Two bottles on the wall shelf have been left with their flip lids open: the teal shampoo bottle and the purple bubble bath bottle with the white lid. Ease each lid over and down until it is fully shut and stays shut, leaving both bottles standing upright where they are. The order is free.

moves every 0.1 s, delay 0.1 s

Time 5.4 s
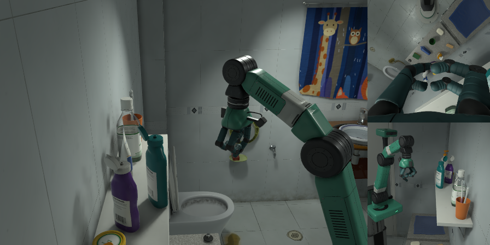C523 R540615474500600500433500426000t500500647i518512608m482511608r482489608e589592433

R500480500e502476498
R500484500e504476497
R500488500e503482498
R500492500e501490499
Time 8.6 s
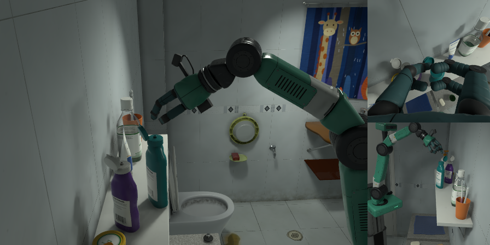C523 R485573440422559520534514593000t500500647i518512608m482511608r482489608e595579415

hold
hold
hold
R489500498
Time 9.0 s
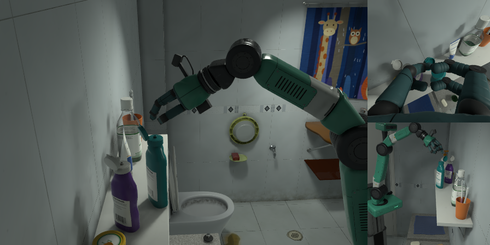C523 R485573440421559520534514593000t500500647i518512608m482511608r482489608e596579415

R478500496
R472501494
R474502495
R483507496
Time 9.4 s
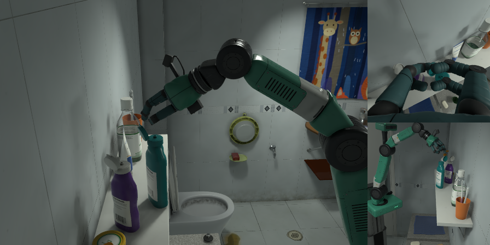C523 R477573439422559520534514593000t500500647i518512608m482511608r482489608e585581416

R490513496
R496519497
R499520499
R502514501
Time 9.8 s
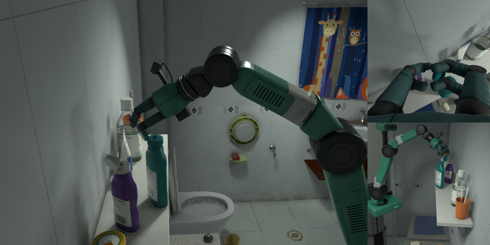C523 R473579437422559520534514593000t500500647i518512608m482511608r482489608e587581415

R505506503
R508498504
R511494506498501500500
R513493507497502500500
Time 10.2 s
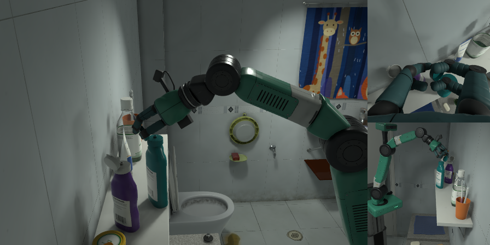C523 R475581438421559520534515593000t500500647i518512608m482511608r482489608e591580415

R513495508496503501500
R513498507496503501500
R512501508496503501500
R511503508497503501500
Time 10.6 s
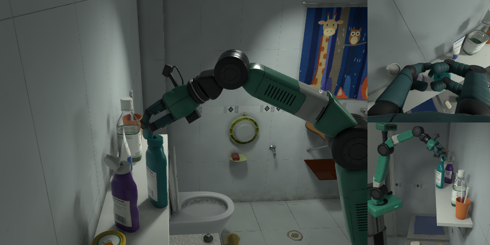C523 R480579441422559520537520591000t500500647i518512608m482511608r482489608e595579415

R510505508496503501500
R510507507496503501500
R508507506496503501500
R506508504497503500500
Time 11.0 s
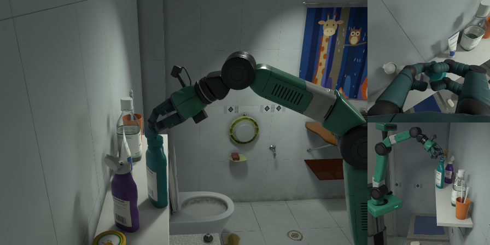C523 R484581444421559520540525588000t500500647i518512608m482511608r482489608e600578415

R504507503498502500500
R503506502
R502506502
R501506501
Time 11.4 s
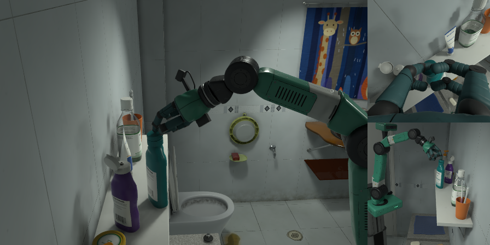C523 R486583445422559520542527586000t500500647i518512608m482511608r482489608e602577415

R500507501
R498508501
R497510501
R497510501t498501499
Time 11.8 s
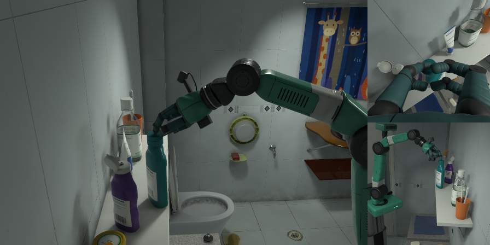C523 R487584445421558520542528586000t501499647i518512608m482511608r482489608e603577414

R496512502
hold
R496512502499500498500t497503498
Rt497502498
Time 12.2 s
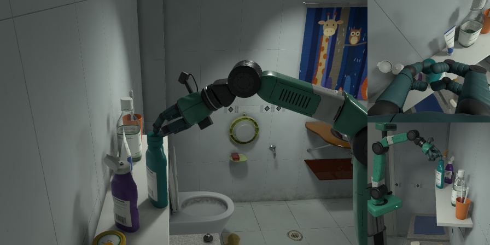C523 R487584445420557520542528586000t502498648i518512608m482511608r482489608e604577414

Rt496502498
Rt496504498
R495510501t496502498
R496507502t496503498
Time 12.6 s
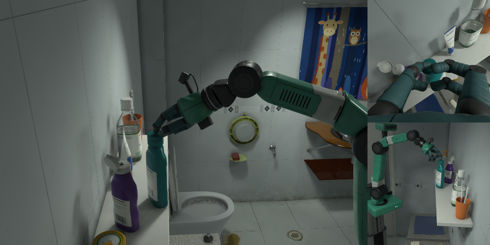C523 R487584445420557520542528586000t502501647i518512608m482511608r482489608e604577414

R496504502t496501498
R497501502t496503497
R497498501t496499498
R498496501t497500498
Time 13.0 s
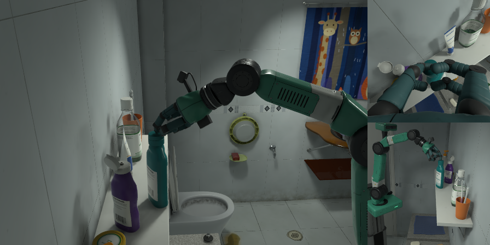C523 R486584446421558520542528586000t499502645i518512608m482511608r482489608e602578415

R496489497t498497500
R493482490t500497502
R486481478
R476487465500499500500t501499501
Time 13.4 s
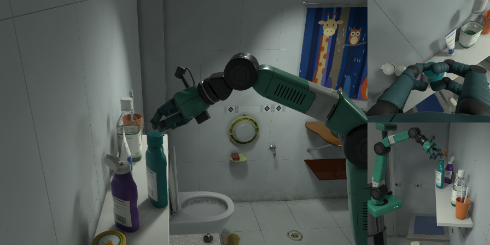C523 R484579443422559520542528586000t499500646i518512608m482511608r482489608e597578415

R471495456t501499501
R470500455t501500500
R475503460500499500500t500501500
R480503469
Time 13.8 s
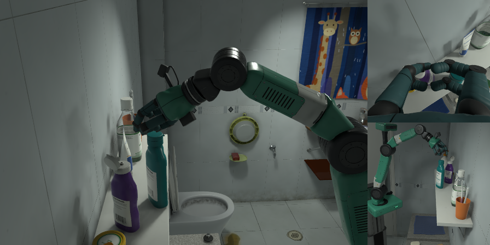C523 R474577427422559519542528587000t500499647i518512608m482511608r482489608e585581412

R486502479
hold
hold
R501500501
